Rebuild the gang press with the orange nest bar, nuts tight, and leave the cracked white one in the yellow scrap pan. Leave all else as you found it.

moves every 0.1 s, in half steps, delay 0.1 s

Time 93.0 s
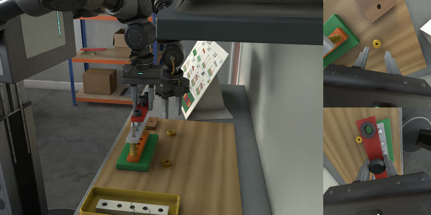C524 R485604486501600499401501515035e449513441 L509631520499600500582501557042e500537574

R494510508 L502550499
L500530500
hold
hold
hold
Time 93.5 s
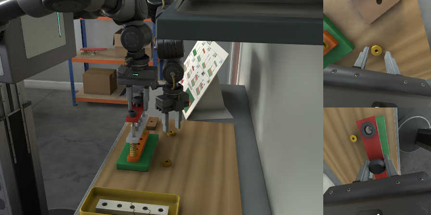C524 R483606487500600500401500515035e449514442 L510640520499600500583500556042e500542573

hold
hold
R500502500
R500506500
R500512500
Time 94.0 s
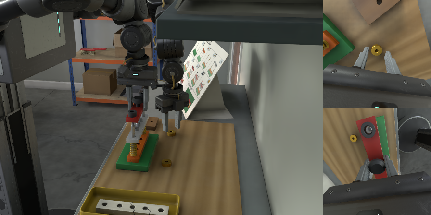C524 R483606487500600500401500515035e449514442 L510640520499600500583500556042e500542573

R500518500
R500520500
R500520500
R497524500
R498532501
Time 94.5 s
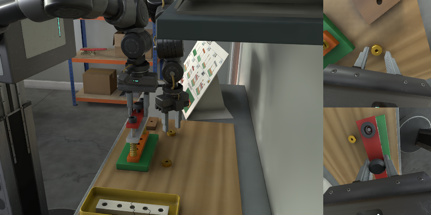C524 R483611487500600500401500515035e451517442 L510640520499600500583500556042e500542573

R500534500
R500520500501500502513
R500508500
hold
hold
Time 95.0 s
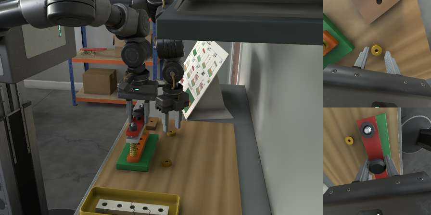C524 R483617487500600500401500515048e452522441 L510640520500600500583500556042e500542573

hold
hold
R498490501
R498478501
R500456500
